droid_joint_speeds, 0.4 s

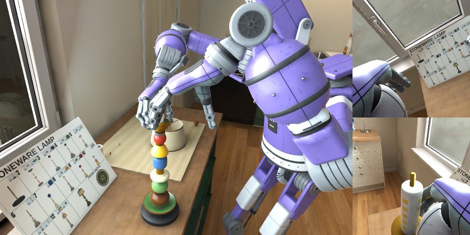R joints 127 43 -105 114 82 -41 72, 479 1 369, -14 47 -87, 96 28 -1, 59, tips 15 10 125, 23 83 125, 6 83 125, -10 40 63. L joints 94 47 -31 102 75 -105 17, 493 230 482, 0 0 -100, -91 42 -1, 96, tips 15 12 123, 21 -106 124, 4 -106 125, -13 -107 122. Torso joints 492. Base. Camera 675 669 722, -31 -84 -44, -94 34 3

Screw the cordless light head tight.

[-0.77, -0.28, 0.90, -0.96, 1.34, -0.79, -2.59, 0.40, 0.000, 0.003, 0.000, 0.000, 0.000, 0.000, 0.000, 0.000, 0.000, 0.000, 0.000, 0.002, -0.02, 0.01, 0.00, 0.00, 0.00, 0.01, -0.01, 0.00, 0.000, 0.000, 0.000, 0.000, 0.000, 0.000, 0.000, 0.000, 0.000, 0.000, 0.000, 0.000, 0.002, 0.000, 0.000, 0.000]
